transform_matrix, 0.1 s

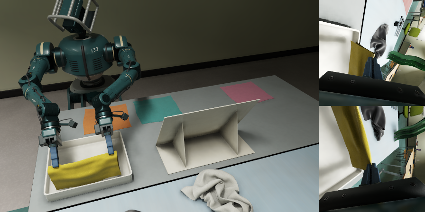R 793 -107 150, 76 6 -64, 64 6 76, 2. L 776 93 154, 77 6 -64, 64 5 77, 2. Base. Camera 1531 134 807, -83 17 -53, 21 98 -2
right matrix: -0.088 0.642 0.762 0.793 0.996 0.062 0.063 -0.107 -0.007 0.764 -0.645 0.150; gripper: 0.002
left matrix: -0.083 0.636 0.767 0.776 0.997 0.052 0.064 0.093 0.001 0.770 -0.638 0.154; gripper: 0.002
base: 0.000 0.000 0.000

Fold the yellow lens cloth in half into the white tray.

right matrix: -0.088 0.640 0.763 0.793 0.996 0.062 0.063 -0.107 -0.007 0.766 -0.643 0.136; gripper: 0.001
left matrix: -0.083 0.635 0.768 0.776 0.997 0.053 0.064 0.093 0.000 0.771 -0.637 0.140; gripper: 0.000
